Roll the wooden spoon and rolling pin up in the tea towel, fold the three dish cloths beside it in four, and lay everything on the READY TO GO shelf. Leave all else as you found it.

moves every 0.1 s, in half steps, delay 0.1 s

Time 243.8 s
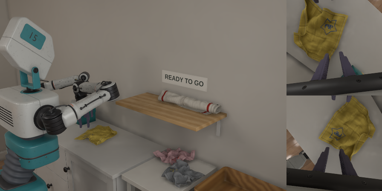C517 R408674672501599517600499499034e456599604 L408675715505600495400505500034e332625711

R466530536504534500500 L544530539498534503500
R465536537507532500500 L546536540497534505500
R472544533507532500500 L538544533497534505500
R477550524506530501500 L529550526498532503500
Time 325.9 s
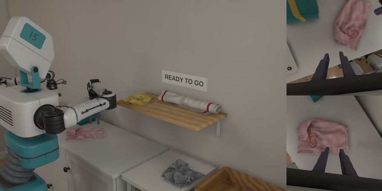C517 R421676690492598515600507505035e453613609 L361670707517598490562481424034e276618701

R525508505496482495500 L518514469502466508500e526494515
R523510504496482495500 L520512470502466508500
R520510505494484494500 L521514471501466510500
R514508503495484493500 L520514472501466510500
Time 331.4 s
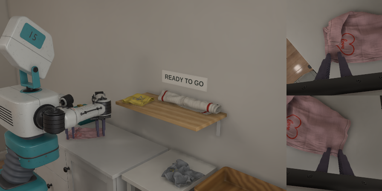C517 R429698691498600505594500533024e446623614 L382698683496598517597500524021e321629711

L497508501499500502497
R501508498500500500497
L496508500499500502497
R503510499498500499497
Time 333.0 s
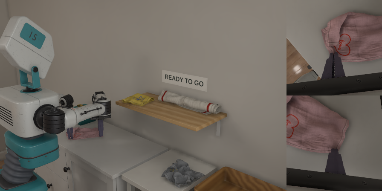C517 R429699691498600504594500533000e446623614 L382698683496598518597499524003e322629711

hold
hold
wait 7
R500496500
R500490500
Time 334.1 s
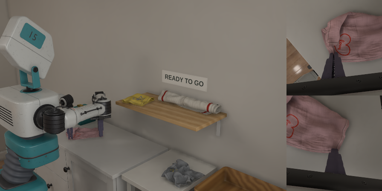C517 R429698691498600505594500533000e446623614 L382698683496598518597499524003e322629711

R502482501
R502480501 L497508501499500502500
R500486500
hold
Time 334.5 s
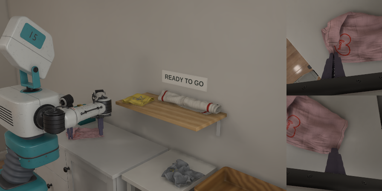C517 R429695691498600505594500533000e446621614 L382698683496598517597500524003e322629711

hold
L500500500500500500500
hold
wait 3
R500500500500500500540
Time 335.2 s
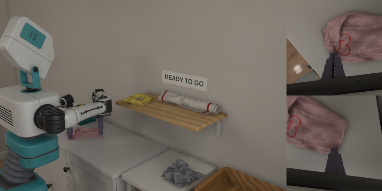C517 R429695691498600505594500533000e446621614 L382698683496598517597500524003e322629711

R500500500500500500540
R500500500500500500540
R500500500500500500540
R500500500500500500540
R500500500500500500525
hold
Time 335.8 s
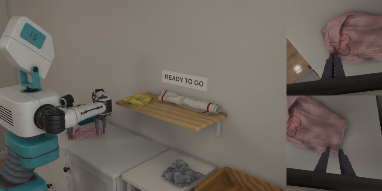C517 R429694691498600505594500533039e446621614 L382698683496598517597500524003e322629711

hold
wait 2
R491502500503506499496
R483502497506512501500
R481502496510518503500
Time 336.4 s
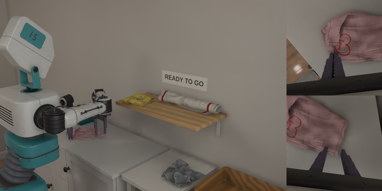C517 R428695690498600506595500531044e447621614 L382698683496598517597500524003e322629711

R485506498510520503500
R491512500506514501500
R496518500
R500514500
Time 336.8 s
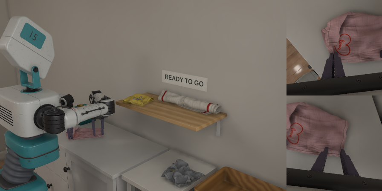C517 R425696690498599512598500519040e451622611 L382698683496598517597500524003e322629711

hold
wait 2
R500502500
R500504500
R500508500
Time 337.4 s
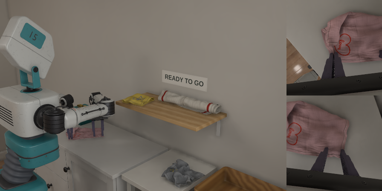C517 R425698690498599512598500519040e450623611 L382698683496598517597500524003e322629711

R500510500
R500510500
R500512500
hold
hold
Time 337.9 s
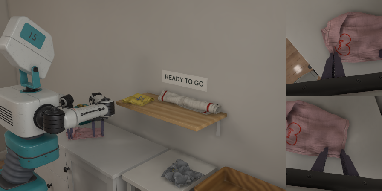C517 R425698690498599512598500519040e450623611 L382698683496598517597500524003e322629711

R500510500500500500497
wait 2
R500508500
R500508500500500500497
hold
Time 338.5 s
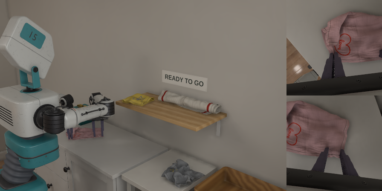C517 R425698690498599512598500519037e450623611 L382698683496598517597500524003e322629711

R500510500500500500497
hold
R500508500500500500497
hold
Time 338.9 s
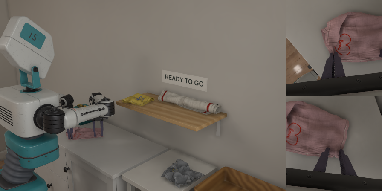C517 R425698690498599512598500519032e450623611 L382698683496598517597500524003e322629711

R501510498500500500497
hold
R503510499498500499497
hold
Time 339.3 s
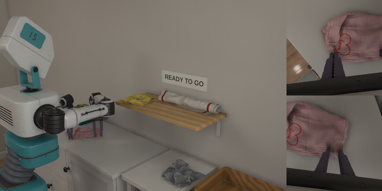C517 R425698690497599513598500519027e450623611 L382698683496598517597500524003e322629711

R503508499500500500497
hold
R501510498500500500497
hold
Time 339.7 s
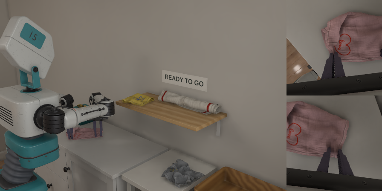C517 R425698690497599512598500519022e450623611 L382698683496598517597500524003e322629711

R501508498498500499497
hold
R503508499500498500497
hold
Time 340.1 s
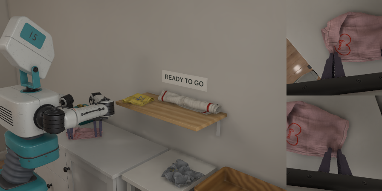C517 R425698690498599512598500519018e450623611 L382698683496598517597500524003e322629711

R503508499500500500497
hold
R503510499499500497497
hold
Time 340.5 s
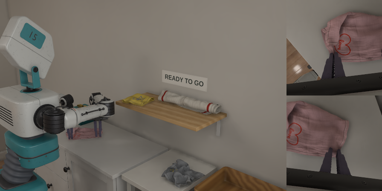C517 R425698690497599512598501519013e450623611 L382698683496598517597499524003e322629711

R503510499500500500497
hold
R504510500500500500497
hold
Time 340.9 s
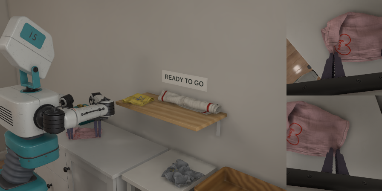C517 R425698690497599512598501519008e450623611 L382698683496598518597499524003e322629711

hold
hold
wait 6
R503498502 L495490501500500500500
R501484503499502502500 L494476503501500498500
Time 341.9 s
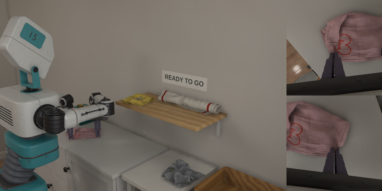C517 R424698690497599512598501520004e450623611 L383698683497598518597499524003e322629711

R499462506500502504500 L494456503500500496500
R499442506499502506500 L494442506501502494500
R499426502499506506500 L492428509501506494500
R500418496499512506500 L492418509500512496500
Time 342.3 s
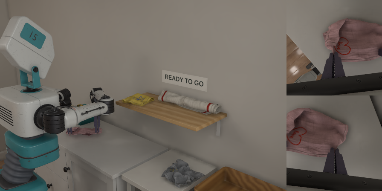C517 R423689691492599511598506518003e450620612 L382687684502598519597494523003e318625712

R500414488500516504500 L491414508500516496500
R499414486500518504500 L492416509500516496500
R498416483500518504500 L493420508500516496500
R498418480501518505500 L495422504500518496500e481460496
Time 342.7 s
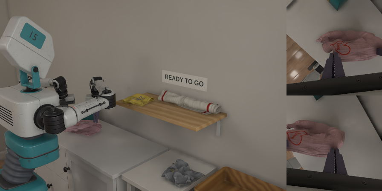C517 R422671689489599512599510507003e452612610 L380669686509598518599489512003e312617712

R496420470501524505500 L497424501500522496500
R494422462502530504500 L498424499502528497500
R493422457505532503500 L499426497503532495500
R489426447505532503500 L498428496503532495500e482460492
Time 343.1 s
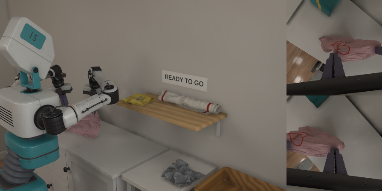C517 R421654682488598517598514489003e457604604 L380652686516597517599485493003e308610712

R486436444505532503500 L498436496505530496500e479460493
R484444443503532502500 L499446495505532496500
R483458444503532502500 L500458493503532495500
R481466448504534500500 L500466496505532496500
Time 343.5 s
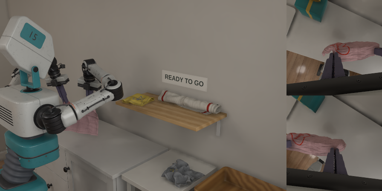C517 R418640670492597523593516466003e463595594 L379639685523596515593482469003e304603710

R480472450506534497500 L504472493506534497500
R479476449505534496500 L505476491506534497500
R480484454504532498500 L506484490505532496500
R482490460504528498500 L507490492505528496500
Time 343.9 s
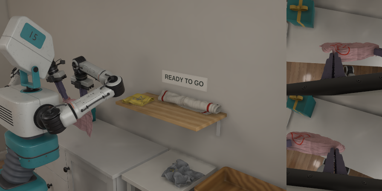C517 R413634659501596529581517444003e465588588 L380633683530595512582481445003e303602710

R486494469504520498500 L506494494504520498500
R490496478503514499500 L503498495503514499500
R494500490500508500500 L502500497
hold
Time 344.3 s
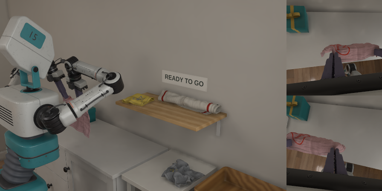C517 R410633653506595532573518434003e464584585 L381631682533594510573481434003e302603710

hold
hold
hold
hold
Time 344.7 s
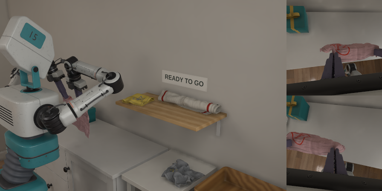C517 R410633653506595531573517433003e463584585 L381631682533594510573481434003e302603710

hold
hold
hold
hold
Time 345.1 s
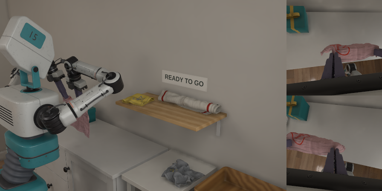C517 R410633653506595531573517433003e463584586 L381631682533594510573481434003e302603710

hold
hold
hold
hold
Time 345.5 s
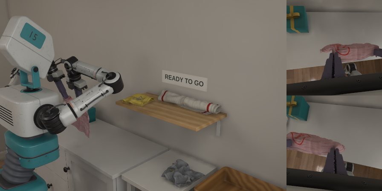C517 R410633653506595531573517433003e463584586 L381631682533594510573481434003e302603710

hold
hold
hold
hold
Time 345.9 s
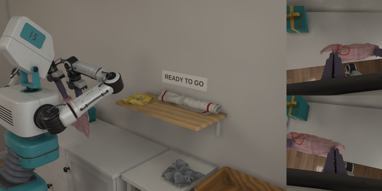C517 R410633653506595531573517433003e463584586 L381631682533594510573481434003e302603710

hold
hold
hold
hold
